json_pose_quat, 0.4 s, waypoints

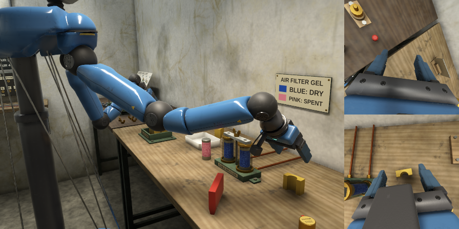R 611 -692 134, 66 11 -75, 17 -99 0, 81. L 550 362 109, 55 17 -82, 69 -65 33, 66. Base. Camera -24 -1248 451, 39 89 -23, 91 -41 -5
{"right": {"position": [0.611, -0.692, 0.134], "rotation": [0.029, -0.931, -0.080, -0.355], "gripper": 0.081}, "left": {"position": [0.550, 0.362, 0.109], "rotation": [0.047, 0.859, 0.417, 0.295], "gripper": 0.066}, "base": [0.000, 0.000, 0.000]}

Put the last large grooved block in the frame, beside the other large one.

{"right": {"position": [0.613, -0.692, 0.102]}, "left": {"position": [0.549, 0.362, 0.084]}}
